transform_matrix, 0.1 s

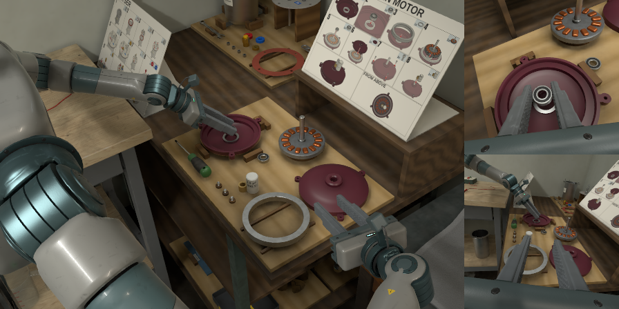R 563 -233 252, 20 95 -26, 98 -20 0, 40. L 653 318 68, 69 -26 -67, -36 -93 0, 33. Base. Camera 50 -782 1055, 36 66 -66, 84 -54 -8
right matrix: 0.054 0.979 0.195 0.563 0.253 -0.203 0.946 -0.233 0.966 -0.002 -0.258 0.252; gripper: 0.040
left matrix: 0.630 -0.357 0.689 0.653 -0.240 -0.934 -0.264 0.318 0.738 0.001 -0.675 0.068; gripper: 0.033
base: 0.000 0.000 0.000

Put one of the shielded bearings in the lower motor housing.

right matrix: 0.054 0.979 0.195 0.563 0.253 -0.203 0.946 -0.233 0.966 -0.002 -0.259 0.252
left matrix: 0.630 -0.361 0.688 0.650 -0.242 -0.933 -0.268 0.316 0.738 0.003 -0.675 0.066; gripper: 0.023
